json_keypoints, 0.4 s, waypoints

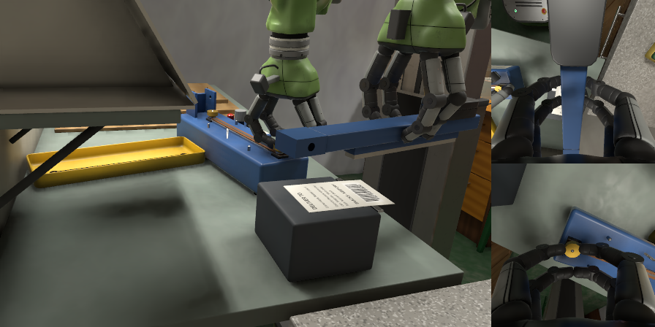R 510 196 73, -8 -4 -100, 41 -91 0, 16, tips 18 -16 131, 18 16 130, -18 7 126, -18 -7 126. L 482 396 160, 0 0 -100, 1 100 0, 29, tips 18 22 146, 18 -23 146, -18 -23 146, -18 22 146. Base. Camera 926 732 292, -50 -79 -35, -85 52 5
{"right": {"points": [519.3, 200.7, 192.9, 502.1, 212.6, 73.4, 517.0, 179.7, 73.4], "thumb": [18.4, -16.5, 130.7], "index": [18.4, 15.6, 130.3], "middle": [-18.4, 6.9, 126.3], "ring": [-18.4, -6.7, 126.4]}, "left": {"points": [482.4, 395.9, 280.0, 482.7, 420.2, 160.0, 482.3, 371.3, 160.0], "thumb": [18.2, 22.3, 145.8], "index": [18.4, -22.5, 145.6], "middle": [-18.4, -22.6, 145.6], "ring": [-18.4, 22.2, 145.8]}, "base": [0.0, 0.0, 0.000]}

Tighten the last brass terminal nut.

{"right": {"points": [518.8, 206.7, 192.9, 515.5, 221.7, 73.4, 504.5, 202.8, 73.4], "thumb": [18.4, -13.2, 129.6], "index": [18.4, 9.9, 128.6], "middle": [-18.4, 11.0, 128.7], "ring": [-18.4, -9.8, 128.8]}, "left": {"points": [482.5, 396.1, 280.5, 482.8, 413.1, 160.4, 482.6, 378.9, 160.5], "thumb": [18.1, -10.8, 128.8], "index": [19.4, 23.4, 117.6], "middle": [-17.4, 23.5, 117.6], "ring": [-17.4, -23.6, 116.9]}, "base": [0.7, 0.1, 0.000]}
